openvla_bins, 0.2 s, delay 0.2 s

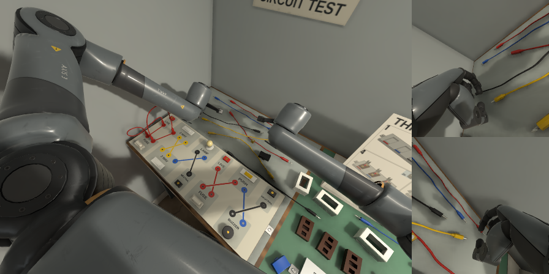R 323 -7 644, 18 65 74, 55 -69 47, 8, tips 18 29 107, 25 62 108, 6 44 74, -13 40 66. L -26 -121 739, -23 50 84, -24 80 -55, 8, tips 17 -28 107, 25 -62 108, 6 -44 75, -13 -40 67. Base. Head 28 52. Camera 1389, 0 -61 -79

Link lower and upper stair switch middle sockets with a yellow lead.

128 128 128 128 128 128 25 128 128 128 128 128 128 128 128 128 128 128 128 132 135 138 143 109 145 24 128 128 128 128 128 128 128 128 128 128 128 128 128 128 128 128 128
